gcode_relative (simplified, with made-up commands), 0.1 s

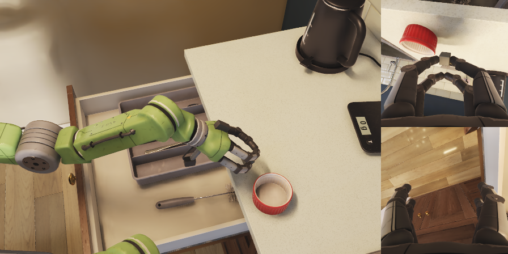R 625 -97 902, 0 0 -100, 0 100 0, 126, tips 18 -74 147, 18 74 147, -18 74 147, -18 -74 147. L 837 222 998, 78 10 -62, -25 95 -16, 17, tips 18 16 147, 18 -17 146, -18 -7 143, -18 7 143. Camera 740 -302 1786, -5 60 -80, 100 5 -2

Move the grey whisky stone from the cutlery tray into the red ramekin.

T2 G91 G1 X15.5 Y-13.0 Z3.0 A2.2 B-0.7 C-3.4 S2.5
